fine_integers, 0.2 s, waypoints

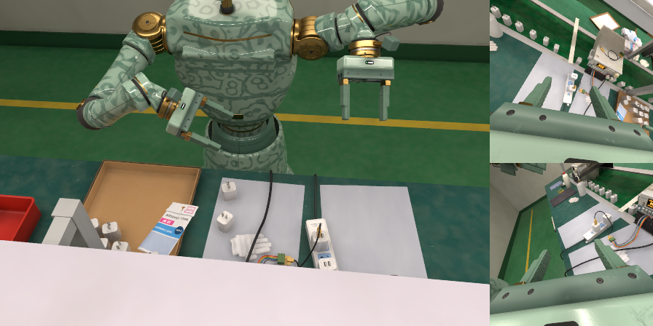R 531 38 1035, 9 90 -43, 96 -19 -19, 85. L 550 358 1124, 74 6 -67, 21 -97 15, 73. Camera 1291 222 1776, -66 -12 -74, -12 99 -4
53131,3830,103526,-17348,-12554,-8997,8474,54953,35829,112375,27995,3890,12515,7299

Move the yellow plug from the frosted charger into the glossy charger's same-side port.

56727,7799,102456,-17087,-12953,-9320,7774,57295,33734,110782,28721,3737,11355,6399
